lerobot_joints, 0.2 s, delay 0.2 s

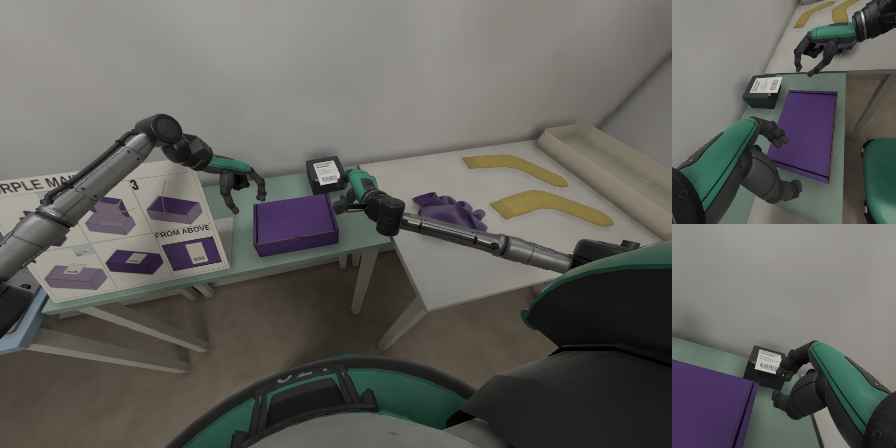R joints 31 52 -58 111 -18 -46 100, 545 -155 125, 54 26 -80, 84 -19 50, 21, tips 15 30 123, 24 65 125, 6 65 125, -10 40 65, -21 39 59. L joints 62 33 -57 77 83 -75 -14, 528 100 159, -31 -3 -95, -59 79 17, 58, tips 15 -10 124, 24 -83 125, 7 -84 126, -10 -40 66, -21 -39 59. Torso joints 328. Base. Camera 95 -19 578, 59 -16 -79, -24 -97 1
{"right_j1.pos": 30.6, "right_j2.pos": 52.3, "right_j3.pos": -57.8, "right_j4.pos": 111.4, "right_j5.pos": -18.2, "right_j6.pos": -45.5, "right_j7.pos": 100.2, "right_grip.pos": 22, "right_thumb_x.pos": 15.2, "right_thumb_y.pos": 29.6, "right_thumb_z.pos": 123.4, "right_index_x.pos": 23.7, "right_index_y.pos": 65.2, "right_index_z.pos": 124.8, "right_middle_x.pos": 6.3, "right_middle_y.pos": 65.4, "right_middle_z.pos": 124.6, "right_ring_x.pos": -10.1, "right_ring_y.pos": 40.2, "right_ring_z.pos": 65.1, "right_little_x.pos": -21.1, "right_little_y.pos": 39.0, "right_little_z.pos": 58.9, "left_j1.pos": 61.7, "left_j2.pos": 33.4, "left_j3.pos": -57.3, "left_j4.pos": 77.0, "left_j5.pos": 83.2, "left_j6.pos": -74.7, "left_j7.pos": -13.9, "left_grip.pos": 61, "left_thumb_x.pos": 15.2, "left_thumb_y.pos": -10.2, "left_thumb_z.pos": 124.2, "left_index_x.pos": 23.6, "left_index_y.pos": -83.5, "left_index_z.pos": 125.1, "left_middle_x.pos": 6.6, "left_middle_y.pos": -83.9, "left_middle_z.pos": 125.5, "left_ring_x.pos": -9.7, "left_ring_y.pos": -40.3, "left_ring_z.pos": 65.7, "left_little_x.pos": -21.3, "left_little_y.pos": -38.8, "left_little_z.pos": 59.4, "t1.pos": 328.4, "forward.pos": 0.0, "left.pos": 0.0, "turn_left.pos": 0.0}

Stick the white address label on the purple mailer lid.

{"right_j1.pos": 26.9, "right_j2.pos": 46.4, "right_j3.pos": -55.7, "right_j4.pos": 102.9, "right_j5.pos": -44.5, "right_j6.pos": -39.4, "right_j7.pos": 109.6, "right_grip.pos": 27, "right_thumb_x.pos": 15.4, "right_thumb_y.pos": 25.8, "right_thumb_z.pos": 123.9, "right_index_x.pos": 23.7, "right_index_y.pos": 67.2, "right_index_z.pos": 125.8, "right_middle_x.pos": 6.0, "right_middle_y.pos": 67.1, "right_middle_z.pos": 125.2, "right_ring_x.pos": -9.8, "right_ring_y.pos": 40.2, "right_ring_z.pos": 65.8, "right_little_x.pos": -21.4, "right_little_y.pos": 39.3, "right_little_z.pos": 59.8, "left_j1.pos": 61.7, "left_j2.pos": 33.4, "left_j3.pos": -57.3, "left_j4.pos": 77.0, "left_j5.pos": 83.2, "left_j6.pos": -74.7, "left_j7.pos": -13.9, "left_grip.pos": 61, "left_thumb_x.pos": 15.3, "left_thumb_y.pos": -10.3, "left_thumb_z.pos": 124.2, "left_index_x.pos": 23.6, "left_index_y.pos": -83.5, "left_index_z.pos": 125.1, "left_middle_x.pos": 6.8, "left_middle_y.pos": -84.1, "left_middle_z.pos": 125.2, "left_ring_x.pos": -9.9, "left_ring_y.pos": -40.9, "left_ring_z.pos": 65.2, "left_little_x.pos": -21.1, "left_little_y.pos": -38.8, "left_little_z.pos": 59.4, "t1.pos": 328.4, "forward.pos": 0.0, "left.pos": -0.1, "turn_left.pos": 0.0}
